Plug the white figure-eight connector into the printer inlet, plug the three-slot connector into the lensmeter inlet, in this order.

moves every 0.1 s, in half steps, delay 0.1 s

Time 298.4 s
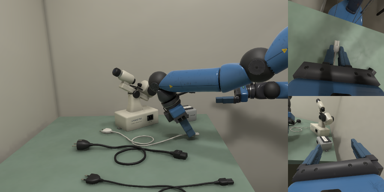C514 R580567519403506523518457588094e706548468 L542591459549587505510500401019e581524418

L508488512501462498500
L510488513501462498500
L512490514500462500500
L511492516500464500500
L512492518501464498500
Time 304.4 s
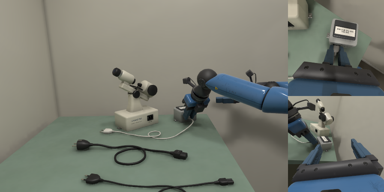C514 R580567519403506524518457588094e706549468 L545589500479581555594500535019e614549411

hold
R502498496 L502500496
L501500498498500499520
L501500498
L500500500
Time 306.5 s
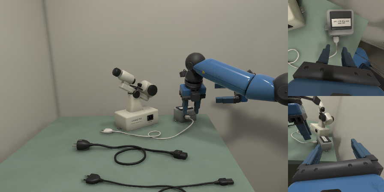C514 R580567519403506523518456588094e706549468 L546581492500594534599497510039e605542419

L498486473486534503500
L497486471488534503500
L498488469489536504500
L496488468491536505500
L493490466493536506500
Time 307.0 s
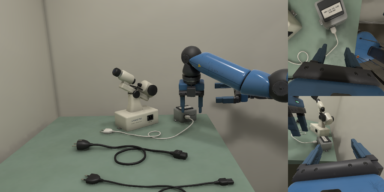C514 R580567519403506523518457588094e706549468 L546578485505597523598500479058e602540420

L492490464494536508500
L492492462496536509500
L491494461496536509500
L487496460498534510500
L487498460500534511500
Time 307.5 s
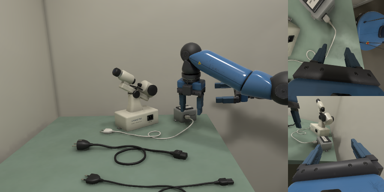C514 R580567519403506523518457588094e706549468 L544575474504599516584505447058e601541417

L486500457497534512500
L485502454497534512500
L483502453499536513500
L483504453496536514500
L482504455494534513500
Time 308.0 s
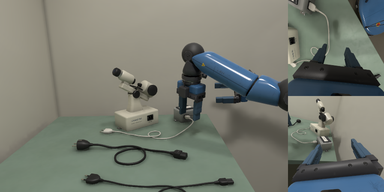C514 R580567519403506523518457588094e706549468 L540575461497599514558513420058e603545411

L480506455495534511500
L479508454495534511500
L479510454493534510500
L480512455492536509500
L480512455491536507500
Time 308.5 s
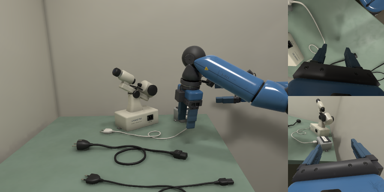C514 R580567519403506523518457588094e706549468 L534578448491599511526513404058e605547405

L480512456489534504500
L481512459488534502500
L481514459487536499500
L482516460488536497500
L483514462488534493500
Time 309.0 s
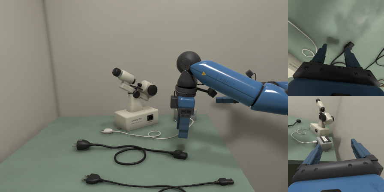C514 R580567519403506523518457588094e706549468 L529582436492600504492503400058e603547402

L484514467487532490500
L485514470488530486500
L488514473488528482500
L490512478488524477500
L494508484488518473500
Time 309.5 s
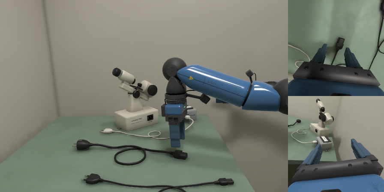C514 R580567519403506523518456588094e706549468 L525586428503600495465496406058e596543402

L495506491487510468500
L495504496488506467500
L499500497487504468500
L501498498488504471500
L501498498492502479500
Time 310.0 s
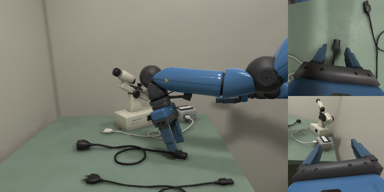C514 R580567519403506523518456588094e706549468 L524587425534592481454499411058e580529407

hold
L501500498501500498500
hold
hold
L500508500
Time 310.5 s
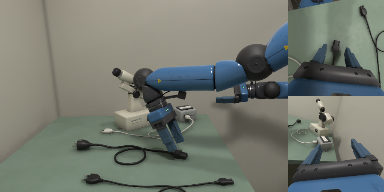C514 R580567519403506523518456588094e706549468 L524587425540589479454500411058e574521409

L500520500500500500488
L500528500
L500530500
L500522500
hold
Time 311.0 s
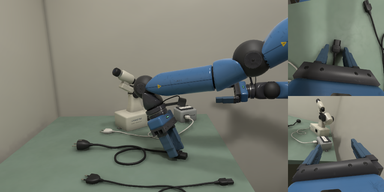C514 R580567519403506523518457588094e706549468 L524593425541589479454500411046e572518410

hold
L500500500500498500460
L500500500500498500460
L500498500500500500468
hold
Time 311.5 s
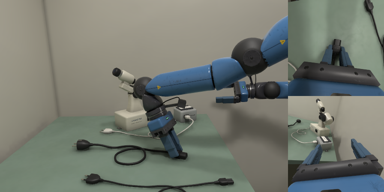C514 R580567519403506523518456588094e706549468 L524594425541589480454500411026e571517410

hold
L500500500
hold
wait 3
L502484505500488500500
L502472512500474500500
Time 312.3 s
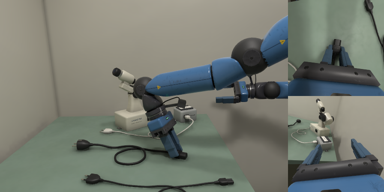C514 R580567519403506523518456588094e706549468 L524594425541589479454500411025e571517410

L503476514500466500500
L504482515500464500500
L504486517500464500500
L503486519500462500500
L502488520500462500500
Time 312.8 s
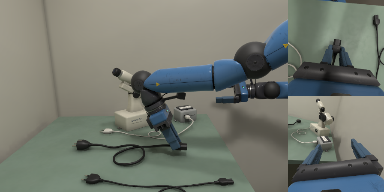C514 R580567519403506523518456588094e706549468 L524588429545589492483500401025e572520408

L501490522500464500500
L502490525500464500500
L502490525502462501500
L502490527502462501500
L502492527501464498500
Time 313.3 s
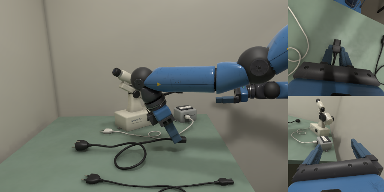C514 R580567519403506523518457588094e706549468 L525585435544589509519500402025e574523406

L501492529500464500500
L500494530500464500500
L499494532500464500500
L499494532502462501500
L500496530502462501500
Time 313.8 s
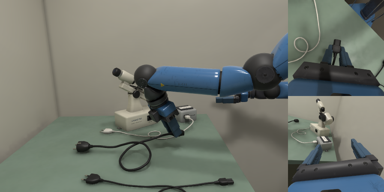C514 R580567519403506523518457588094e706549468 L525583444539589523552500414025e578527405

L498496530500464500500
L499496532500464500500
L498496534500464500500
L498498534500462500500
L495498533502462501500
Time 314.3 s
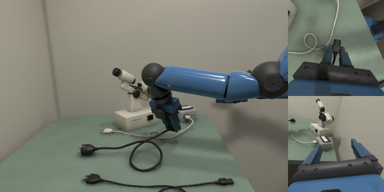C514 R580567519403506523518456588094e706549468 L524583452528589536578500438025e583533405

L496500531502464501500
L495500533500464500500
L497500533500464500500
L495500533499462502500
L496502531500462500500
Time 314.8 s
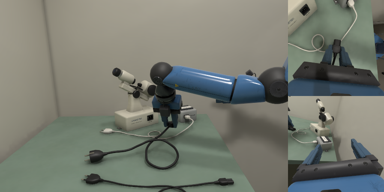C514 R580567519403506523518456588094e706549468 L523583462514589544595500469025e588537406

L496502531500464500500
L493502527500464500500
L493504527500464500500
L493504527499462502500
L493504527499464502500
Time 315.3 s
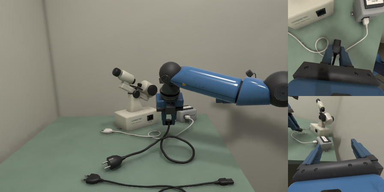C514 R580567519403506523518456588094e706549468 L521584470498589545600500505025e593540408

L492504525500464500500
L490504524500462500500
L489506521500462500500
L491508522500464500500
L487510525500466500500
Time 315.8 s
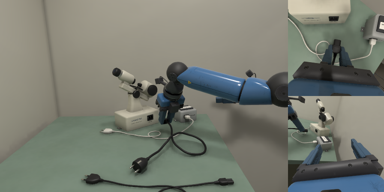C514 R580567519403506523518457588094e706549468 L518585477482589542592500540025e597541412

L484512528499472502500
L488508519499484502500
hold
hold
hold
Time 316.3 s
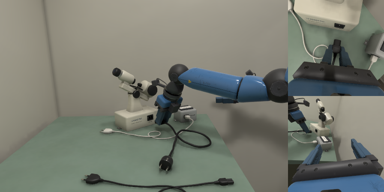C514 R580567519403506523518457588094e706549468 L515588482473589537582501558025e596539416

hold
hold
hold
L485498520500498500500
L470498539
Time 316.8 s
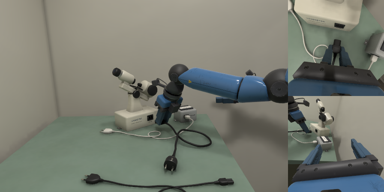C514 R580567519403506523518457588094e706549468 L515588482473589537582501557025e596539415

L473498536
L486498522
L492498514
L493498510
L495498507
